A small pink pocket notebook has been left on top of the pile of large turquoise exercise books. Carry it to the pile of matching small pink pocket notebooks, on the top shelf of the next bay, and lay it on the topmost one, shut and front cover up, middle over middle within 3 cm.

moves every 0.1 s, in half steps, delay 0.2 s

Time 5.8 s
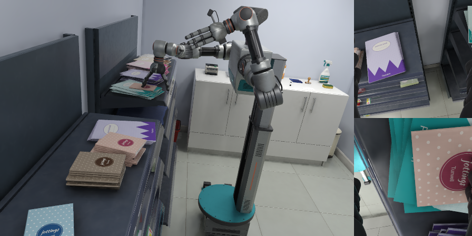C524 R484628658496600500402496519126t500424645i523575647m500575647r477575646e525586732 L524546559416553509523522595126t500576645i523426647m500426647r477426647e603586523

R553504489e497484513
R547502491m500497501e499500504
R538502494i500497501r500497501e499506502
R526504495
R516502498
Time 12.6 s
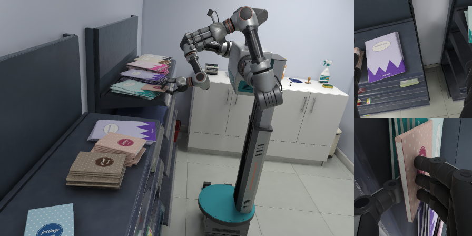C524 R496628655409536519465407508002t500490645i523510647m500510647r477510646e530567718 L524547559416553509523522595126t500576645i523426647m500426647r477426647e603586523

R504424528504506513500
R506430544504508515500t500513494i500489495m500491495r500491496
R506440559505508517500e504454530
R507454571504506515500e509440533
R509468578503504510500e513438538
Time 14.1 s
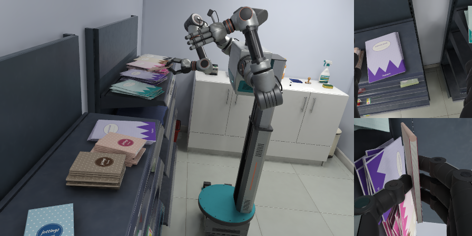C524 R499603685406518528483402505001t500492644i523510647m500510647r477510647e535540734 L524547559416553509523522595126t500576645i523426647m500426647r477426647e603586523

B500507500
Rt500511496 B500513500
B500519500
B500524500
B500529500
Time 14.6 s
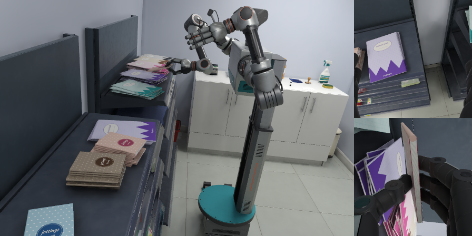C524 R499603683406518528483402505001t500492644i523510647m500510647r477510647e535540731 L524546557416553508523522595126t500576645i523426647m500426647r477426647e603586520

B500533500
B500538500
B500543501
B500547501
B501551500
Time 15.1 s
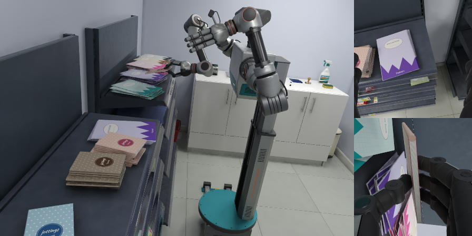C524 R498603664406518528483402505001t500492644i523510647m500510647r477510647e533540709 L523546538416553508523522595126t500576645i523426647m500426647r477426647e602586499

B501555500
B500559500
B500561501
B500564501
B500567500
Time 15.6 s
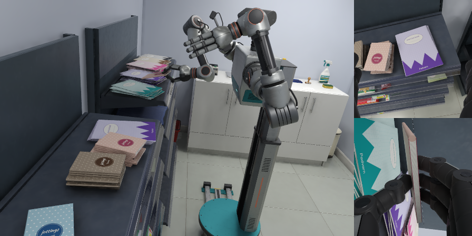C524 R496603634406518528483402505001t500492644i523510647m500510647r477510647e531540679 L521546508416553508523522595126t500576645i523426647m500426647r477426647e600586468

B501569500
B501571500
B500572501
B500573501
B501574500
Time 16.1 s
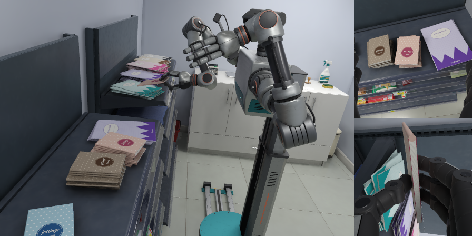C524 R494603596405518527483402505001t500492644i523510647m500510647r477510647e529540640 L518547470416553508523522595126t500576645i523426647m500426647r477426647e598586430

B501575500
B500574501
Rt500510496i500489495m500489495r500489495 B500573501
B501572500
B501572500
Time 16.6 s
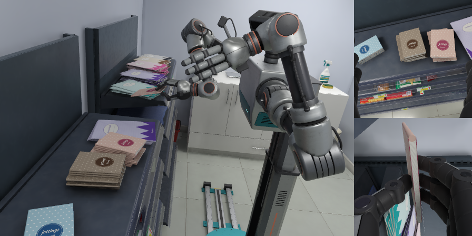C524 R491603555405518527483402505001t500492644i523510647m500510647r477510647e526540600 L516547429416553508523522595126t500576645i523426647m500426647r477426647e596586390

B501570500
B501568501
B500565501
B500562500
B501559500
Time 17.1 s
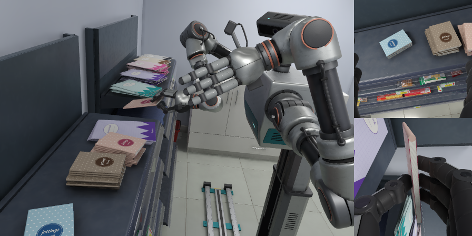C524 R489603516405518527483402505001t500492644i523510647m500510646r477510647e524540562 L514547390416553508523522595126t500576645i523426647m500426647r477426647e594586352

B501556500
B501552500
B501548500
B500544501
B500539501
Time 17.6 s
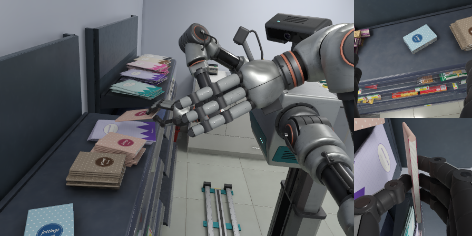C524 R487603488405518527483402505001t500492644i523510647m500510646r477510647e522540537 L513547362416553508523522595126t500576645i523426647m500426647r477426647e592586327

B501535500
B500530500
B500525500
B501519500
B500514500
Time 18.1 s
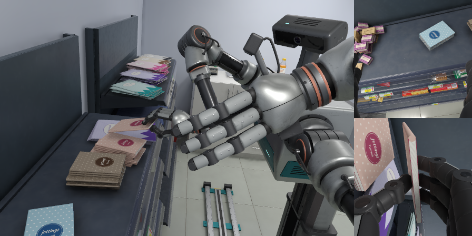C524 R486603466405518527483402505001t500492644i523510647m500510646r477510647e521540514 L512547340416553508522522595126t500576645i523426647m500426647r477426647e591586304

B500509500
hold
hold
hold
hold
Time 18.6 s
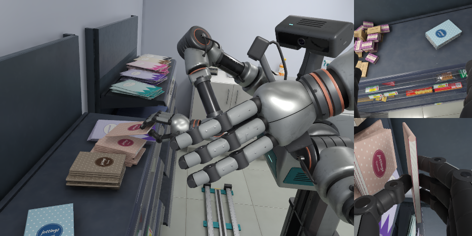C524 R486603460405518527483402505001t500492644i523510647m500510646r477510647e521540509 L511547334415553508522522595126t500576645i523426647m500426647r477426647e591586299

hold
hold
hold
hold
hold
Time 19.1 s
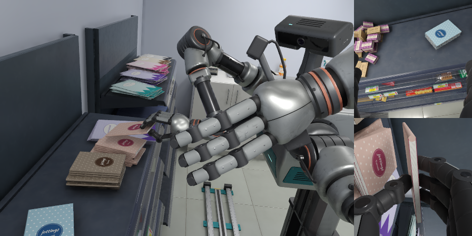C524 R486603461405518527483402505001t500492644i523510647m500510646r477510647e521540510 L511547335415553508522522595126t500576645i523426647m500426647r477426647e591586300

R502506506
R500514508t500509497i500488495
R501528512500502500500
R502542514
R501548510e490530486
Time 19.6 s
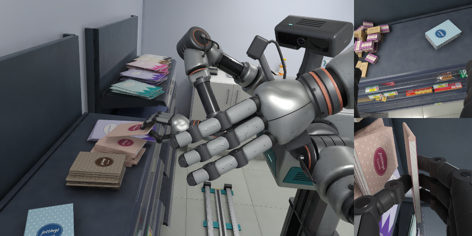C524 R486604462405518527483402505001t500491644i523510647m500510646r477510647e520541510 L511546335415553508522522595126t500576645i523426647m500426647r477426647e591586300

R500550506e491530482
R501544502t500511495i500490495r500489495
R501538502
R501530502
R500524500
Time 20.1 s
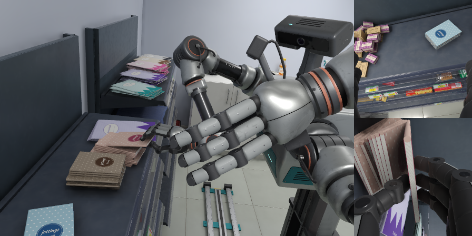C524 R486617464406517528483402505001t500490645i523509647m500509646r477510646e517550506 L511547335415553508522522595126t500576645i523426647m500426647r477426647e591586300

R500516500
R500510500
hold
hold
hold
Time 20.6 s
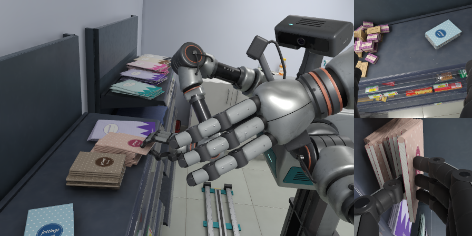C524 R486622464406517528483402505001t500489645i523508646m500508646r477508646e516554505 L511547335415553508522522595126t500576645i523426647m500426647r477426647e591586300

Rt500507497i500495498m500496498r500496498
Rt500501500i500499500m500499500r500500501
Rt500499500i500501500m500501500r500501500
Rt500498500i500502500m500502500r500502500
Rt500498499i500502499m500502499r500502499
Rt500498500i500503500m500503500r500503500
Rt500492499i500508500m500509500r500509500
Rt500488500i500512501m500512501r500512501
Ri500510500
Rt500494500
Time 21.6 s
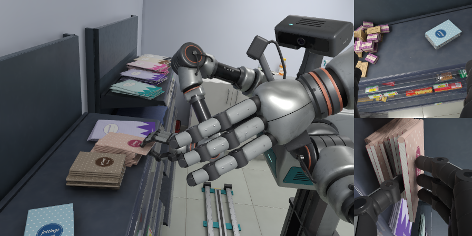C524 R486622464406518528483402505011t500485645i523513646m500513646r477513646e516554505 L511547335415553508522522595126t500576645i523426647m500426647r477426647e591586300

Rt500497500i500503500
hold
R504500499m500501500e504494493
R512500497501502502500e507492481
R523500492e510488470
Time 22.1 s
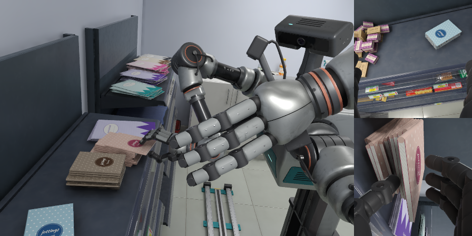C524 R486622464406518528483402505030t500475645i523523647m500523647r477523647e516553505 L511547335416553508522522595126t500576645i523426647m500426647r477426647e591587300

R534500488e516482460
R540500489e521476455
R539498489e520478459
R527490492e516480475
R513478496e510478497
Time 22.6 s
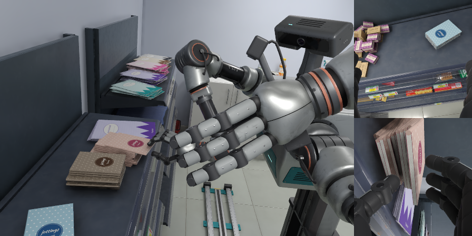C524 R495622462406517528484401505031t500475645i523523647m500524647r477523647e521549494 L511546335415553508522522595126t500576645i523426647m500426647r477426647e591586300

R500472500e507476510
R492476502
R488484503
R481492505502500499500
R471498508
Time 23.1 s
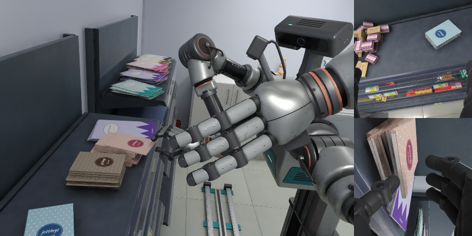C524 R495616462406517529484401505031t500475645i523523647m500524647r477523647e522543496 L511546335415553508522522595126t500576645i523426647m500426647r477426647e591586300

R465500510
R465500510
R467500509
R473500508e501492510
R481500507
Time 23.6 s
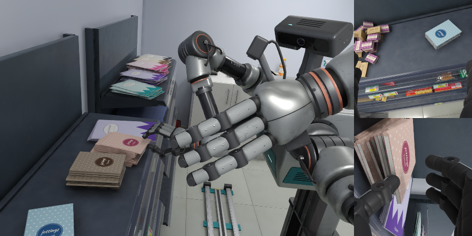C524 R487616464406517529484401504031t500475645i523523647m500524647r477523647e522542500 L511547335415553508522522595126t500576645i523426647m500426647r477426647e591586300

R490500503
hold
hold
hold
R510498497t500495500i500506500m500505500r500506500
R521496494499500498500t500489500i500511500m500511500r500511500
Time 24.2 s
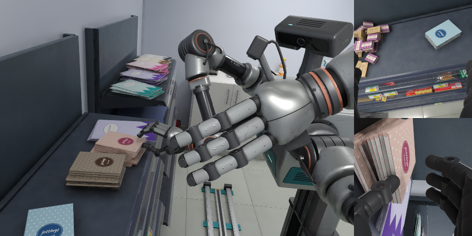C524 R484616465406517529484401504031t500475645i523523647m500524647r477523647e522541501 L511547335415553508522522595126t500576645i523426647m500426647r477426647e591586300

R529490492495500489500t500485500i500516500m500515500r500516500
R531482491492500479500t500483500i500517500m500517500r500517500
R529474492492500473500m500512500
R527468492492500471500e509464547
R523460494489500470500e513462553
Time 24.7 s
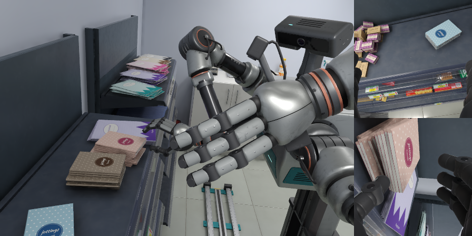C524 R491613463409531527471405509066t500458645i523542647m500542647r477542647e522538507 L511547335415553508522522595126t500576645i523426647m500426647r477426647e591587300

R521454494490500472500
R515452496492500473500
R512454497494500477500
R506464498495500483500
R502478499497500490500
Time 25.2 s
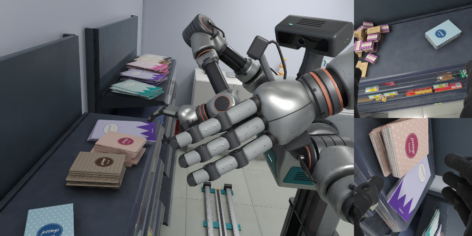C524 R496602461419553524449415515072t500455645i523544647m500544647r477544647e525530519 L511547335415553508522522595126t500576645i523426647m500426647r477426647e591587300

R500490500
R499496498
hold
hold
hold
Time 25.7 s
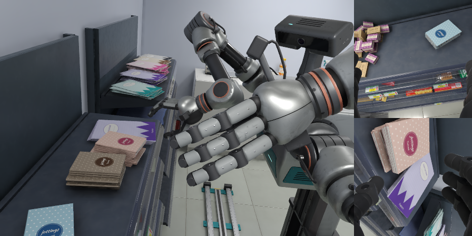C524 R497598461422559523444419517072t500455645i523544647m500544647r477544647e527528524 L511547335415553508522522595126t500576645i523426647m500426647r477426647e591586300

hold
hold
hold
hold
hold
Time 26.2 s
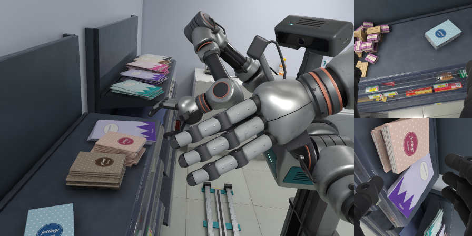C524 R497598461422559523444419517072t500455645i523544647m500544647r477544647e527528524 L511547335415553508522522595126t500576645i523426647m500426647r477426647e591586300

hold
hold
hold
hold
hold
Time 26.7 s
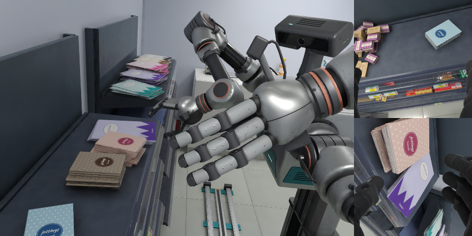C524 R497598461422559523444419517072t500455645i523544647m500544647r477544647e527528524 L511547335415553508522522595126t500576645i523426647m500426647r477426647e591586300

done
